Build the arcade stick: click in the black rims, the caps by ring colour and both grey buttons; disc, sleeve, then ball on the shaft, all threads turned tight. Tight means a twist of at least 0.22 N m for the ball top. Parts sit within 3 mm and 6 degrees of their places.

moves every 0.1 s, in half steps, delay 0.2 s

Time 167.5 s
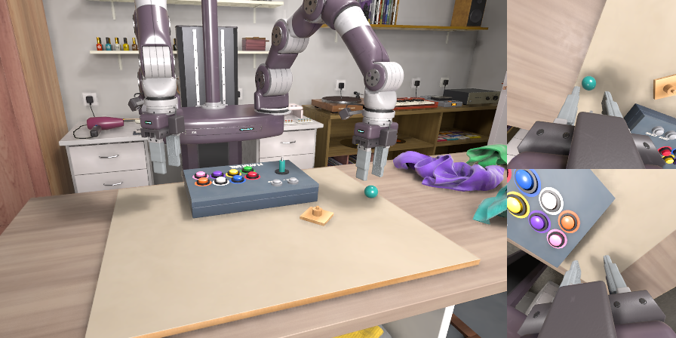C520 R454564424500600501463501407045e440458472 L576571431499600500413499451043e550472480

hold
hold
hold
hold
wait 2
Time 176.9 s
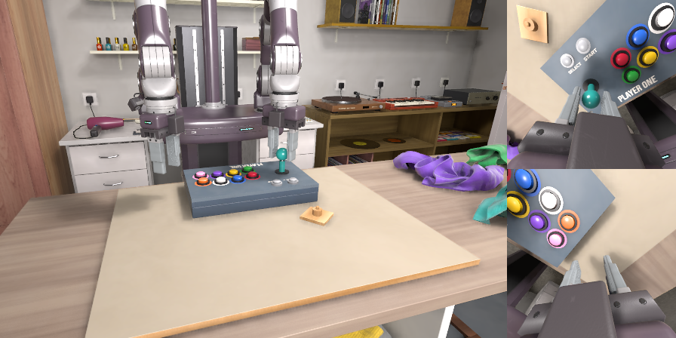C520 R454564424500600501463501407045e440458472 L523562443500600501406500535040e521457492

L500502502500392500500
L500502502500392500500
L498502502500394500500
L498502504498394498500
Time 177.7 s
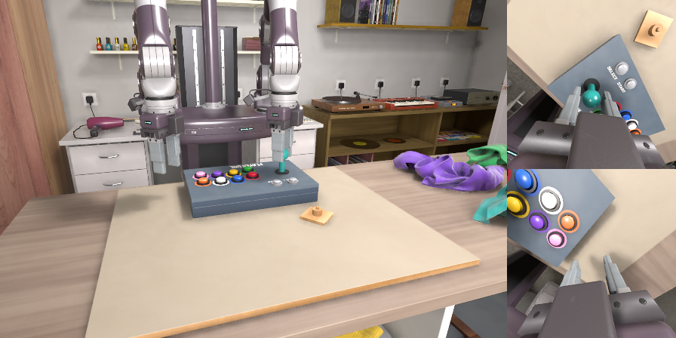C520 R454564425500600501463501407045e440458472 L523562443500600501472501404040e521457492

Re502504494 L500502502500394500500e502496490
L500502502500392498500
L498502502500392498500
L498502502498392500500
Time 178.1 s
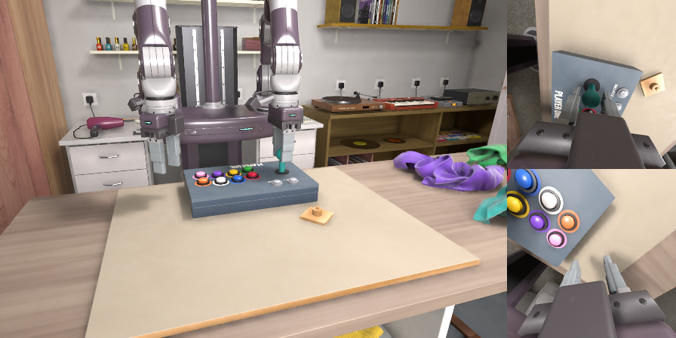C520 R454564424500600501463501407045e440458472 L523562443500600501550501414040e521456491

L500500502498400500500
L500500504500438500500
hold
L500502502
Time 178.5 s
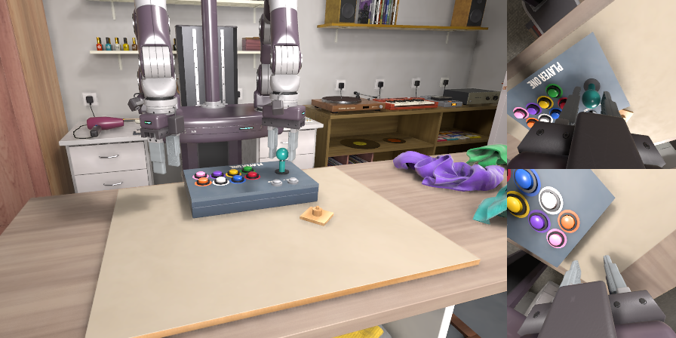C520 R454564425500600501463501407045e440458472 L523562443500600501596500472040e521456492

hold
L500502502500500498485
hold
hold
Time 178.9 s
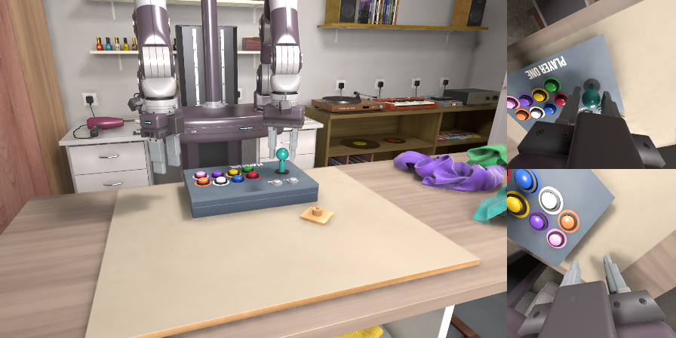C520 R454564424500600501463501407045e440458472 L523562443500600501597500475040e521456492

hold
L500502502500526500500
L500502502500568502500
L500502502500598502500
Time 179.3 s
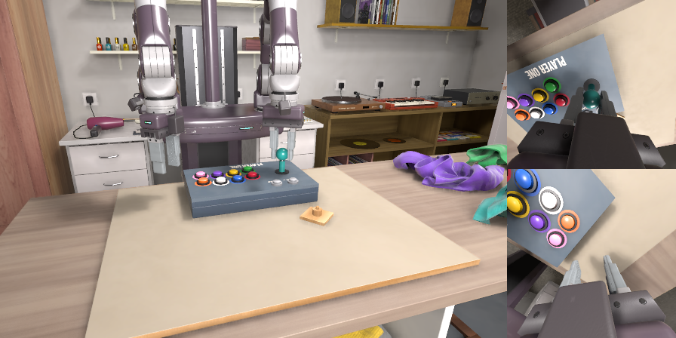C520 R454564424500600501463501407045e440458472 L523562443501600501596500473031e521456492

L500502502500606502500
L500502502500606502500
L500502502500608502500
L500502502500608502500
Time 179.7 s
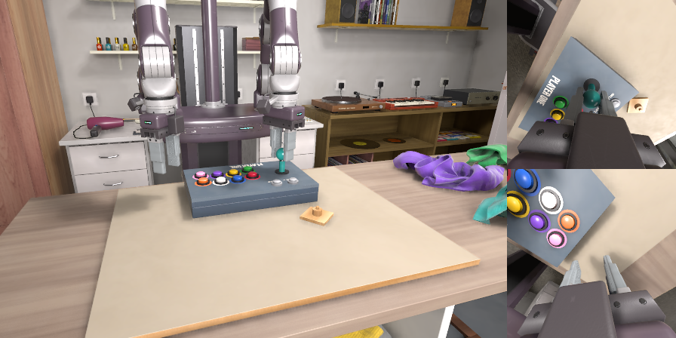C520 R454564425500600501463501407045e440458472 L523562443501600500554500416031e521456492

L500502502502606502500
L500502502502606502500
L500502502502608502500
L500502502502608500500
